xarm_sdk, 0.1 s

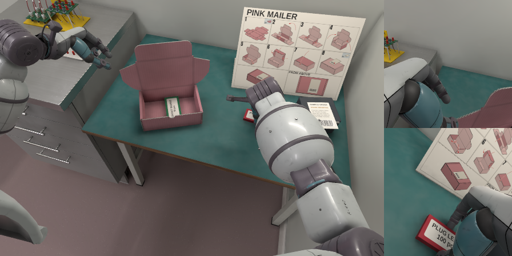R 707 -498 21, -2 -14 -99, 98 -18 1, 29, tips 21 22 153, 22 89 155, 9 54 85. L 661 33 227, 23 -58 -78, -93 -37 0, 17, tips 22 -32 153, 23 -84 155, 9 -54 93. Base. Camera 103 -372 740, 56 12 -82, 21 -98 0
right.set_servo_cartesian([706.9, -498.1, 21.4, 179.6, 7.9, 79.6])
right.set_gripper_position(206)
right.move_thumb(21.4, 22.5, 153.3)
right.move_index(21.9, 89.4, 155.1)
right.move_middle(8.8, 54.1, 85.4)
left.set_servo_cartesian([660.7, 33.0, 227.1, 179.9, -38.8, -68.3])
left.set_gripper_position(119)
left.move_thumb(21.6, -32.3, 153.0)
left.move_index(22.8, -84.1, 154.8)
left.move_middle(8.6, -54.5, 93.1)
base.move(0.0, 0.0, 0.0)

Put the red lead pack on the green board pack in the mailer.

right.set_servo_cartesian([706.9, -498.1, 28.4, 179.6, 7.9, 79.9])
right.set_gripper_position(100)
right.move_thumb(21.6, 32.7, 152.1)
right.move_index(23.0, 79.6, 153.7)
right.move_middle(8.8, 54.1, 82.7)
left.set_servo_cartesian([660.8, 32.9, 227.1, 179.9, -38.8, -68.3])
left.set_gripper_position(117)
left.move_thumb(21.4, -32.1, 153.0)
left.move_index(22.9, -83.9, 154.7)
left.move_middle(8.8, -54.4, 93.4)
